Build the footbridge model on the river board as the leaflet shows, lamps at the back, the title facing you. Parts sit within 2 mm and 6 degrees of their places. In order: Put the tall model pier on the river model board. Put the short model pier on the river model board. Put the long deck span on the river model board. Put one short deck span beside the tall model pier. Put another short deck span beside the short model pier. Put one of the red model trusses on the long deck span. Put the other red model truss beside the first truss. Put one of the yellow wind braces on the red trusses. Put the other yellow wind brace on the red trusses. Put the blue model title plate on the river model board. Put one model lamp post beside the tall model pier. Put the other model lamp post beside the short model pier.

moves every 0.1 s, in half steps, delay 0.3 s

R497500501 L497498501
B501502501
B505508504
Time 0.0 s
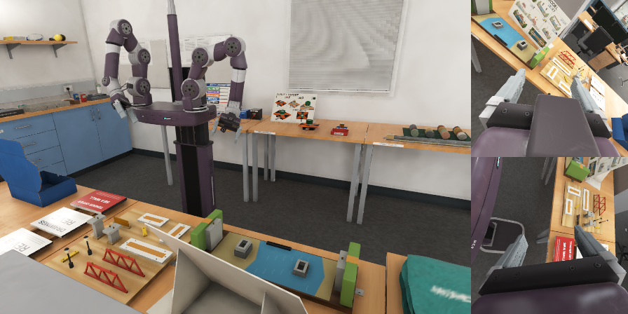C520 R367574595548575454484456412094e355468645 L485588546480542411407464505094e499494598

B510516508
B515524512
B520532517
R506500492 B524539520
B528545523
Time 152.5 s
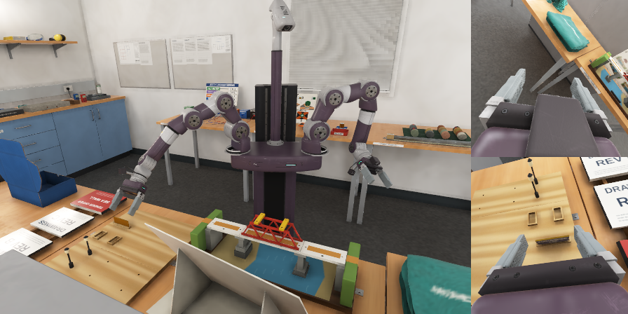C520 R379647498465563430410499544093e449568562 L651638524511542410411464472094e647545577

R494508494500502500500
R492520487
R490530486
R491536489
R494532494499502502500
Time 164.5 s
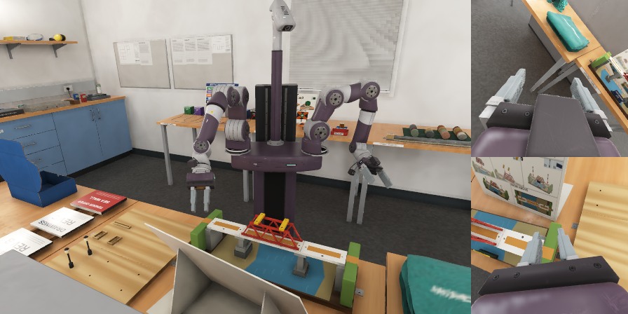C520 R463626459500571430400500501033e485544552 L652638524511542410411464473094e647545577

R404518532491482499500
R407516535489484498500
R408516537489484498500
R410516539489482498500
R410516539488482497500
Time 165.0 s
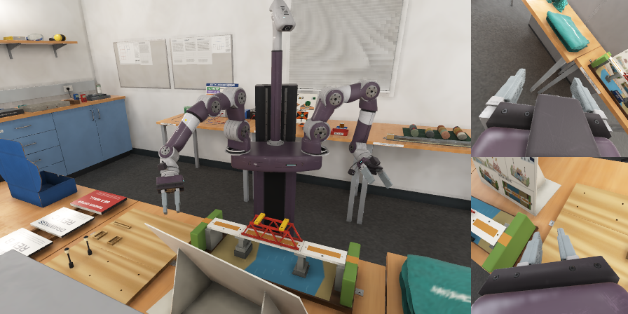C520 R436631468513567427402500483033e468554552 L652638524511542410411464473094e647545577

R411516540488484497500
R420514538488486497500
R440510530489490498500
R462506518494494498500
R483500508
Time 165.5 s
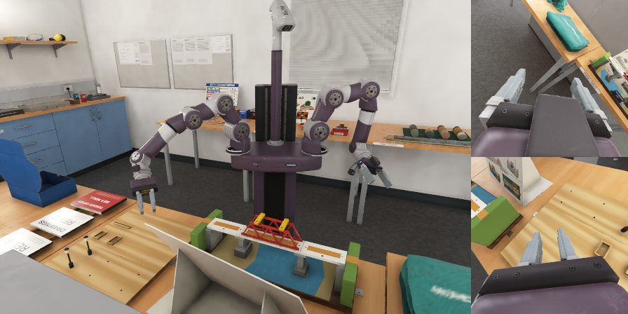C520 R412636478528559424406501466033e447568554 L651638524511542410411464473094e647545577

hold
R500498500499500502500
hold
hold
hold
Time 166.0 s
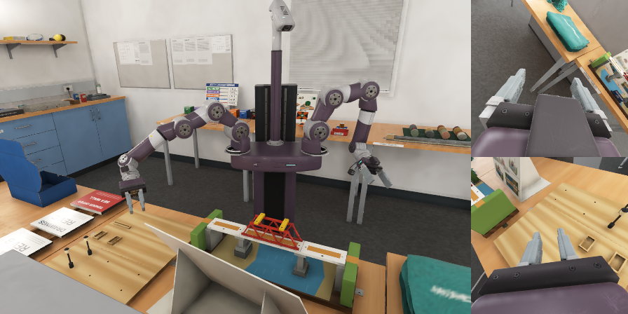C520 R402638483533555423408501461033e439576556 L651638524511542410411464472094e647545577

R502498501
B502497500
B510490500
B520480500
R494506494501500498500 B529471499
B535463499
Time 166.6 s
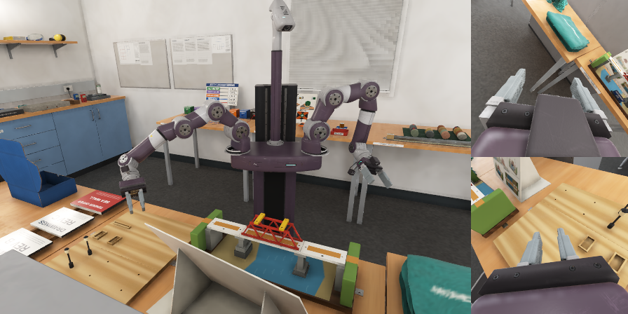C520 R402637483533555423408500461033e438576555 L651638524511542410411464472094e647545577

B540458499
B542457499
B540459499
B535464499
B527471499
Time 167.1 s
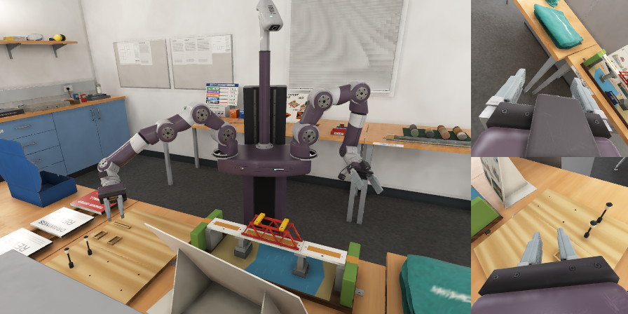C520 R384638469533555423408500461033e420576542 L633638510511542410411464473094e628545563

B518481500
B508491500
hold
hold
hold
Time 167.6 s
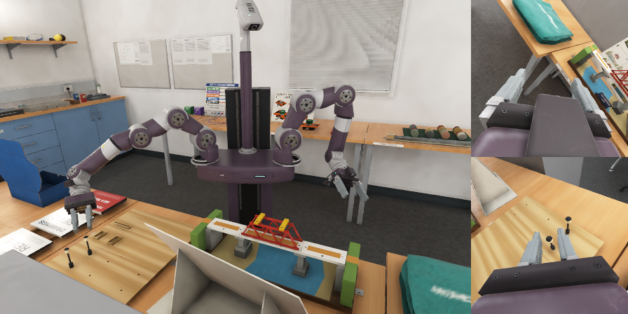C520 R363638455533555423408501461033e401576528 L613638495511542410410465473094e609545548

hold
hold
hold
hold
R511506495499500502500
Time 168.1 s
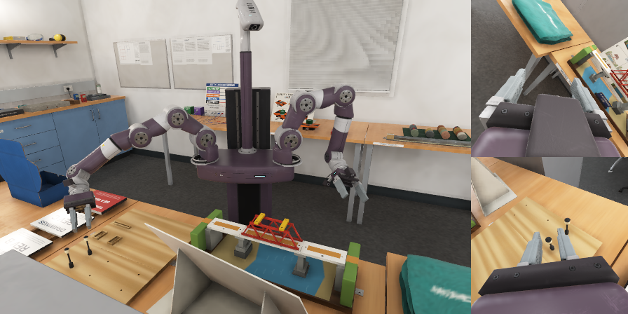C520 R364638455533555423408500461033e400576527 L613638495511542410411464473094e609545548

R518516488
R518528488499500502500
R513536492
R506532494
R503524499
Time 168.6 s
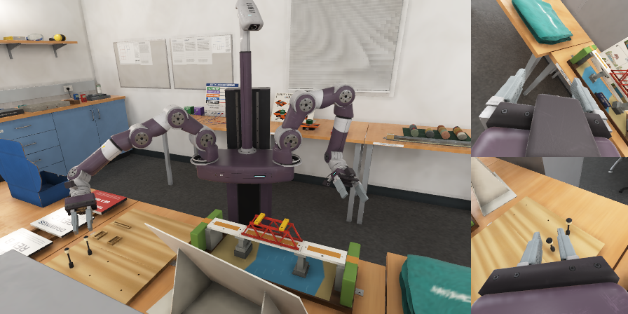C520 R365639454532555423408499461033e401577527 L613638495511542410411464473094e609545548

R502512501
R501504503
hold
R500498500498500499491
hold
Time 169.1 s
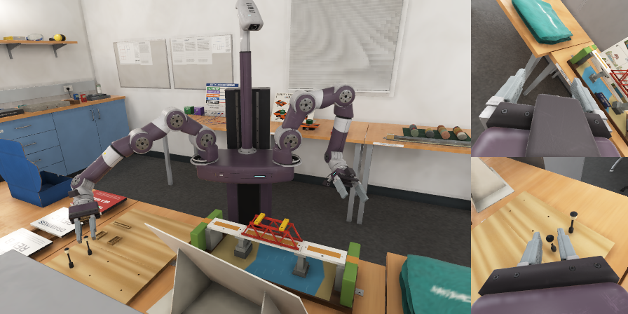C520 R367647452532554423408499461033e401581525 L613638495511542410411464473094e609545548

hold
hold
R502498501499500502476
hold
hold
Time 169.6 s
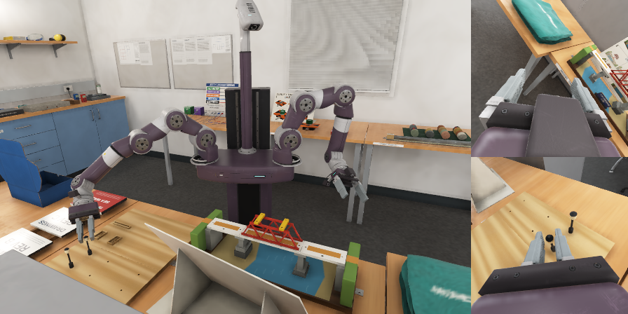C520 R367647452533554422408499461024e401581526 L613638495511542410411464473094e609545548

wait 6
R503498499
hold
hold
hold
R502480501
R507462500
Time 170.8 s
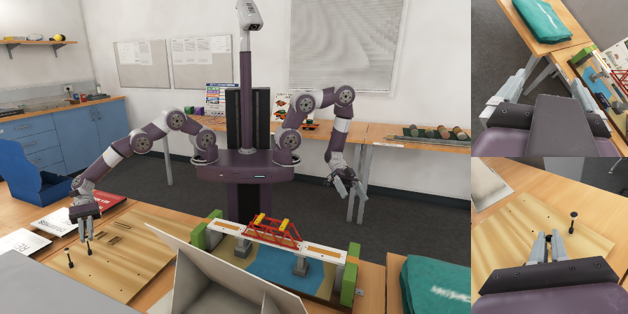C520 R367647452532554422408498461014e401581526 L613638495511542410411464473094e609545548

R535454490
R565456478
R585460470
R594464466501498498500
R597466466
R599466467
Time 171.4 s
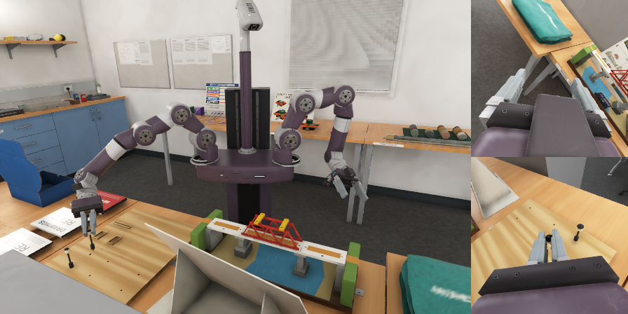C520 R374638450532554422408498462014e407572525 L613638495511542410411465473094e609545548

R599466467
R598466469
R598466469
R598466469
R598466471
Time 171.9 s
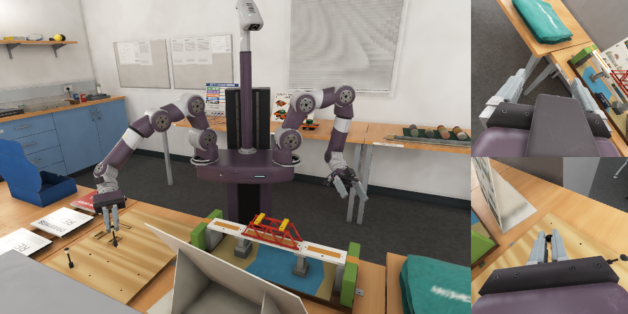C520 R400629440532554422408499461014e423559524 L613638495511542410411464473094e609545548

R598468471
R597470473
R599474474
R600482475e543476497 Le498500499
R602492476
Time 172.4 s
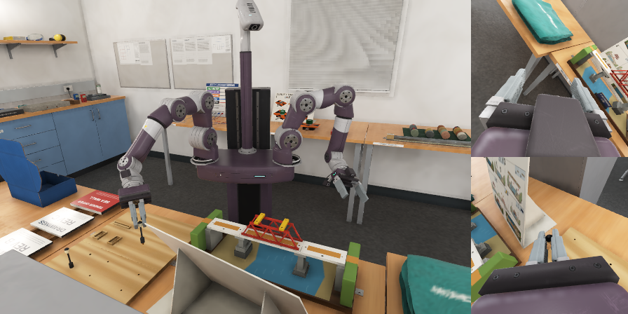C520 R426620432532554422408499461014e439550524 L613638495511542410411464473094e609545548

R602498476
R603500479
R604500480
R603498482500500500500
R602498484
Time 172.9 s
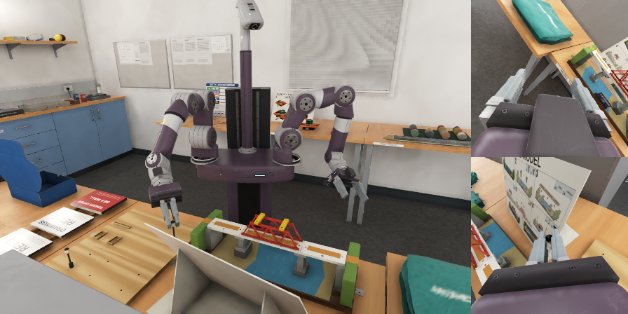C520 R454617425532554422408499461014e451546524 L613638495511542410411464473094e608545548

R604498485
R604498485
R604498487e539510485 Le498500499
R603498489e540512486
R603498489e541524489 Le503500499
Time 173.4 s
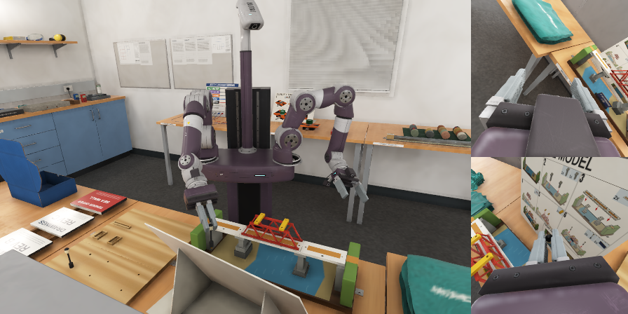C520 R482617420532554422408499461014e461548523 L613638495511542410411464473094e608545548

R605498490
R605496493
R605498493
R605498493
R605496493
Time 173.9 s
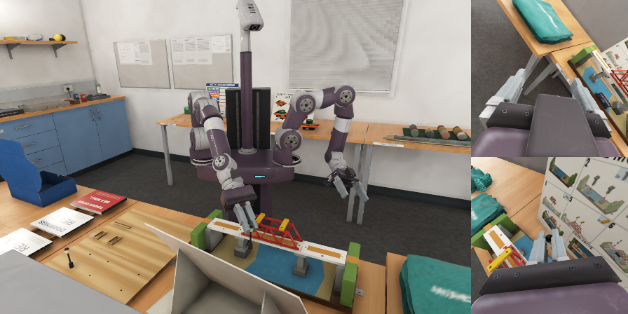C520 R511617417532554422408499461014e473553520 L613638495511542410411464473094e608545548

R604496495
R606498496
R601498495
R582502496
R556508499
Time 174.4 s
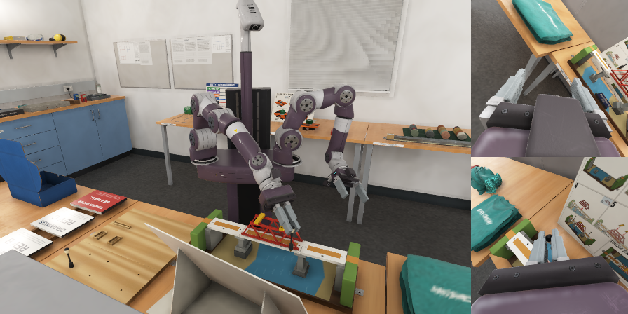C520 R540617415532554422408499461014e486562515 L613638495511542410411464473094e608545548

R529512500
R507510500
R498508499
R497506501
R497504501
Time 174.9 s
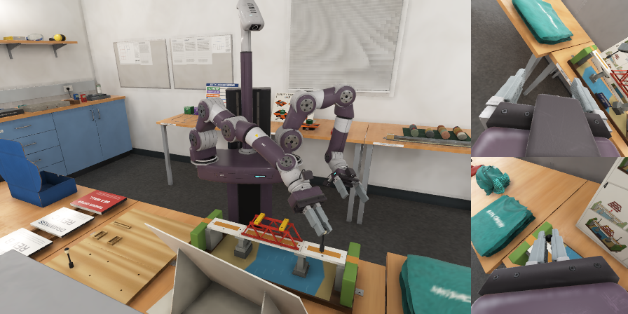C520 R559619414532554422408499461014e498568511 L613638495511542410411464473094e608545548

hold
hold
hold
hold
hold
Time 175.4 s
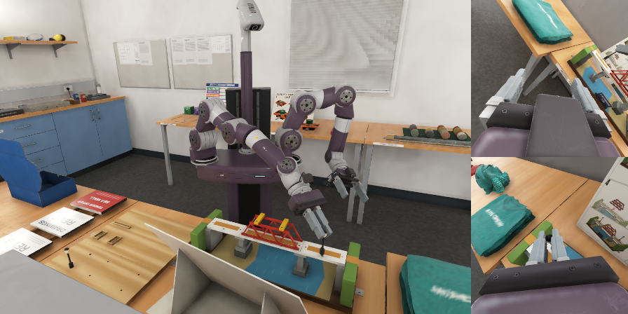C520 R559621414533554422408499461014e498570511 L613638495511542410411464473094e608545548

R496496502
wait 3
R502498501
R505496503
R502496504500498500500
R501498503
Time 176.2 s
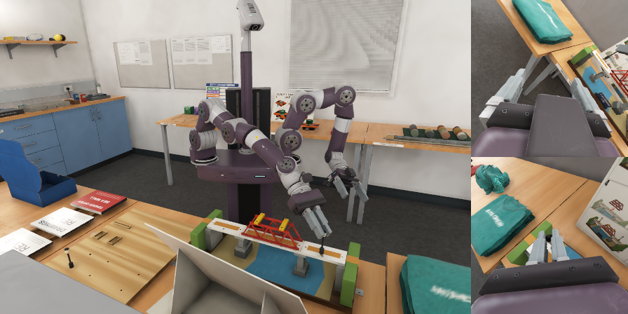C520 R559620414533554422408499461014e497570511 L613638495511542410411464473094e608545548

hold
hold
hold
R497500501
R497504501500502500500
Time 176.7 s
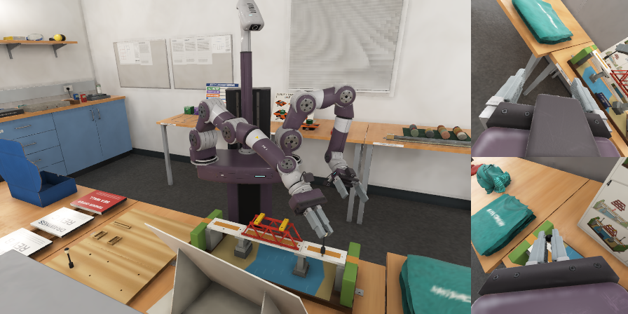C520 R560620414533554423408499460014e498570511 L613638495511542410411464473094e608545548

R497508501
R498508503e502504501
R498508503e503500499
R499508502e501502498
R497506501e501504498
R497502501e500502500
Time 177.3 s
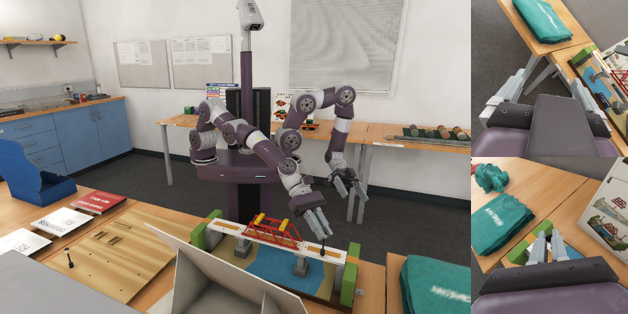C520 R560622414533554422408499461014e498571511 L613638495511542410411464473094e608545548

Re500500500
hold
hold
R497500501500500500514
hold
hold
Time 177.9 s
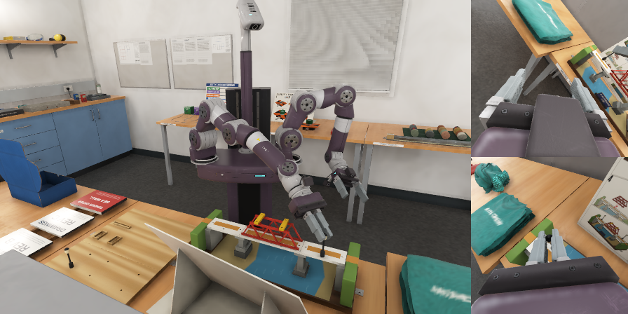C520 R560623414533554422408500461014e498571511 L613638495511542410411464473094e609545548

hold
hold
hold
R499498502
R499488502
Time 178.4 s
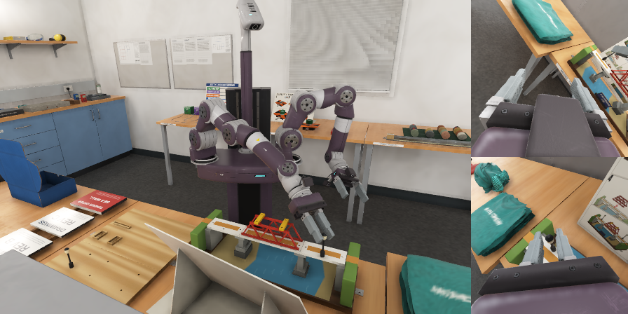C520 R559624414533554422408500461028e498571510 L613638495511542410411464473094e609545548

R499472502
R489456502
R471448505502502501500
R444462508506504502503
R415488513508508503500
R396506515508508503500
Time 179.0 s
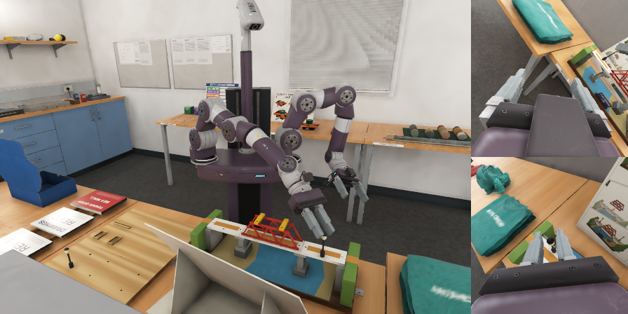C520 R559620414533554422408500461028e497567511 L613638495511542410411464473094e609545548

R390514514508508503500
R390516514509510504500
R389516515509510504500
R391516516508508503503
R392516515508508503500
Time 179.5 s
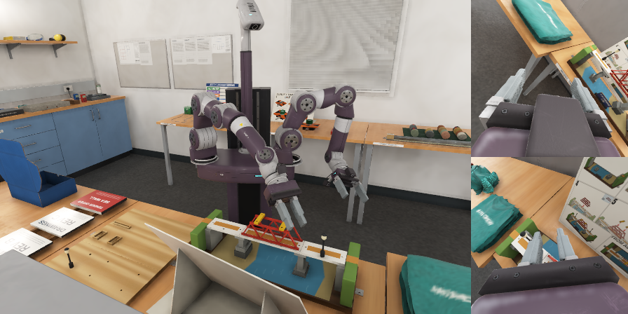C520 R537615417528558424406500466031e486555516 L613638495511542410411464473094e609545548

R390516514508510503500
R390516514508510503500
R389514515507508504500
R391514516505508503500
R392514515504510501500
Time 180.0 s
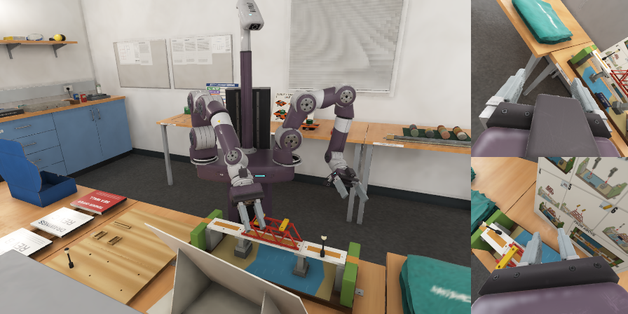C520 R508619421520564426404500473034e474548520 L613638495511542410411464473094e609545548

R392514515504510501500
R390514514503510502500
R390514514503510502500
R390514514502508501500
R390512514502508501500
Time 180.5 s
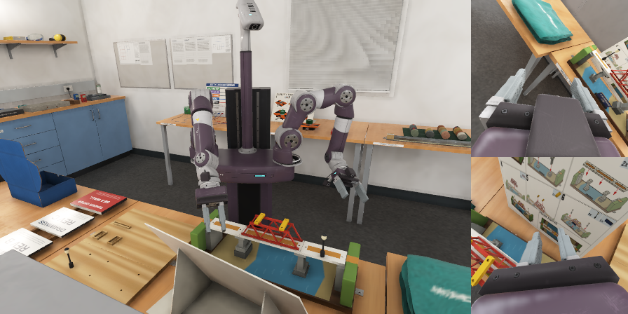C520 R480623425514567427402500480034e464542522 L613638495511542410411464473094e609545548

R392512515502510501500
R392512515500510500500
R390512514500510500500
R391510512497508501500
R391510512497508501500
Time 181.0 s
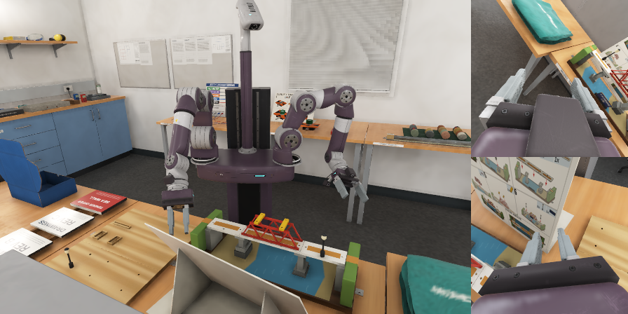C520 R451626429508569428401499488034e454540521 L613638495511542410411464473094e609545548

R392512515497510501500e450508488 Le498500499
R393512513496510502500
R393510513494510501500
R391510512494510501500
R391510512494508501500
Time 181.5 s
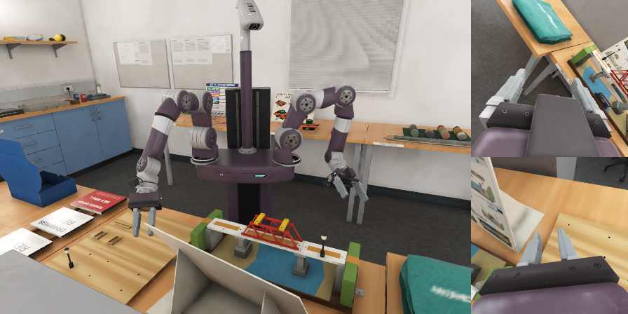C520 R425629432504568426400500494034e442542519 L613638495511542410411464473094e609545548

R391510512493508500500
R393508513492510502500
R393508513493510503500
R393508513492510502500
R394508511492508502500
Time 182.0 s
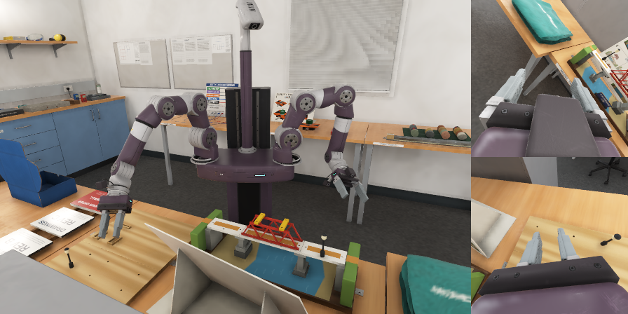C520 R393633436498564423400500502034e427548518 L613638495511542410411464473094e609545548

R399506512492508502500
R418510511494508501500
R451516506496506502500
R477514502
R493506500
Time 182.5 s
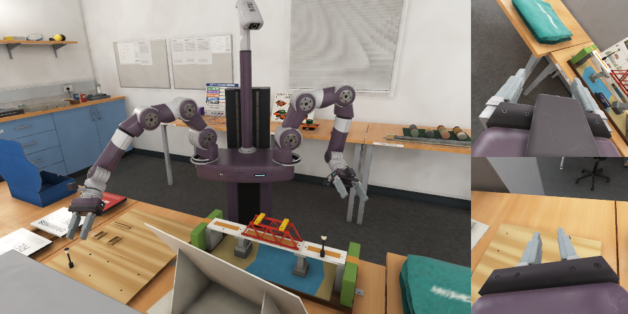C520 R365635439492558419400499510034e412557519 L613638495511542410411464473094e609545548

hold
hold
hold
hold
R503500499
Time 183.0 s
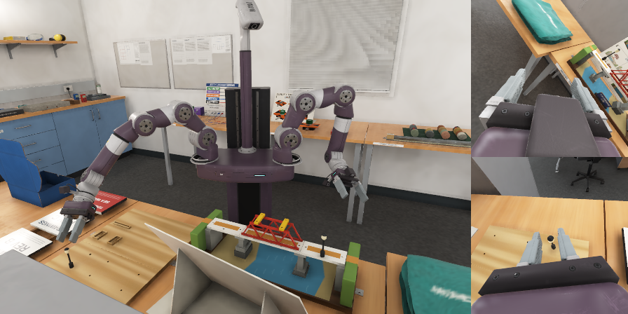C520 R358638440489557418401499512034e408562519 L613638495511542410411464473094e609545548

hold
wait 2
R501514488
R497528479
R498538482
R498538492
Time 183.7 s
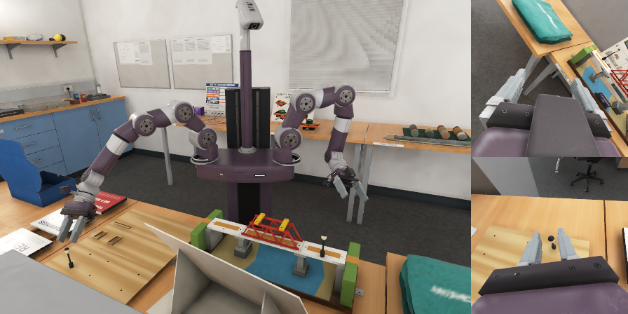C520 R358639440489557418401498512034e408562519 L613638495511542410411464473094e609545548

R500524500498500499500
hold
hold
R500498500500500500490
hold
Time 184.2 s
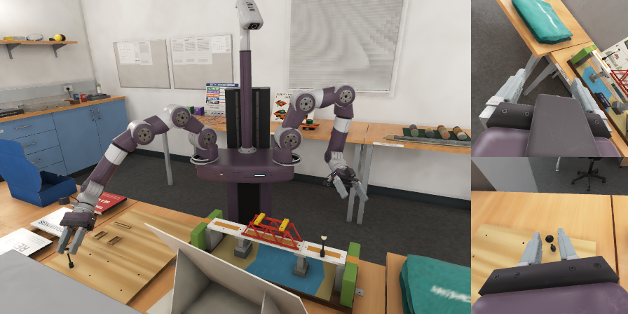C520 R358647436490556418401499512034e406570516 L613638495511542410411464473094e609545548

hold
hold
R502498501500500500476
hold
hold
hold
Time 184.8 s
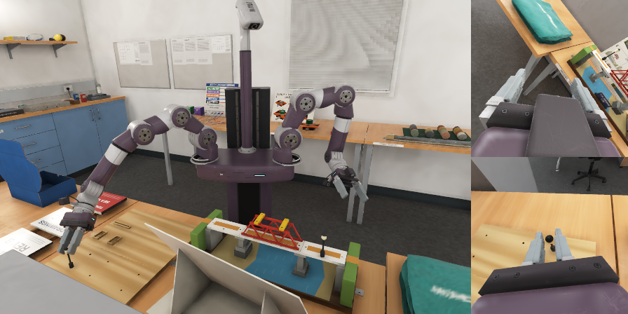C520 R358647436490556418401499512024e406570516 L613638495511542410411464473094e609545548

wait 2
R500480500
R506460499
R534450492504500501500
R563448482508500498500
R584450474511500498500
R593452473511498498500
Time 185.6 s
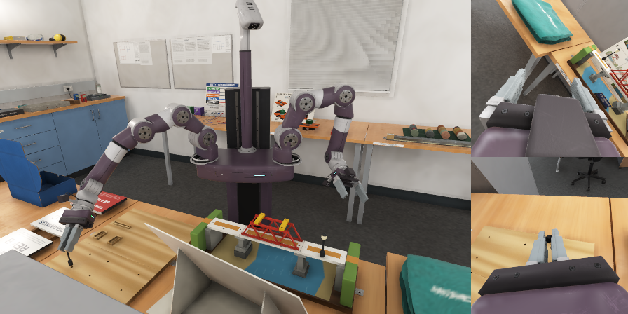C520 R358643436490556418401499512013e407567516 L613638495511542410411465473094e609545548

R594454474510498499500
R595454476510500499500
R598456479509500497500
R599454481509498497500
R598454483508498498500
